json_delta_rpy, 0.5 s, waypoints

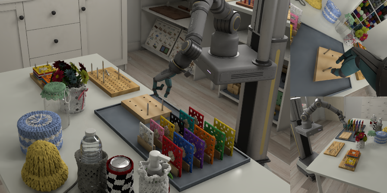R 470 332 98, 0 0 -100, 95 -31 0, 11, tips 13 23 105, 13 56 105, 6 37 62. Base. Camera 904 1726 828, -23 -86 -45, -97 25 1

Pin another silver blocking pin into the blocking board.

{"arm": {"position": {"x": -4.3, "y": 7.3, "z": -26.0}, "rotation": {"roll": 0.4, "pitch": 0.0, "yaw": 0.5}, "grip": 0.14, "thumb": {"thumb_x": 0.1, "thumb_y": -0.8, "thumb_z": -0.3}, "index": {"index_x": -0.2, "index_y": 0.2, "index_z": 0.0}, "middle": {"middle_x": -0.1, "middle_y": 0.0, "middle_z": -0.3}}}
